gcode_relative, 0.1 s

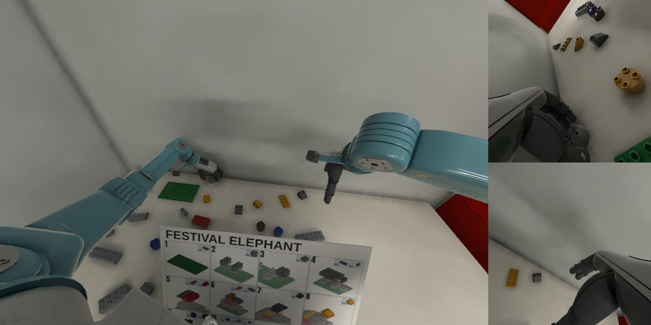R 514 -57 259, 0 0 -100, 100 0 0, 96, tips 15 -12 123, 21 106 124, 4 106 125. L 584 395 21, 17 9 -98, -42 91 0, 44, tips 15 -17 124, 24 -77 125, 7 -76 125. Base. Camera 148 34 587, 70 30 -65, 40 -92 0

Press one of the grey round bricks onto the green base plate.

T2 G91 G1 X0.0 Y0.0 Z0.0 A0.0 B0.0 C0.0 S25.6
T2 M100 (thumb) 0.0 -5.0 0.0
T2 M100 (index) 0.0 5.0 0.0
T2 M100 (middle) 0.0 5.0 0.0
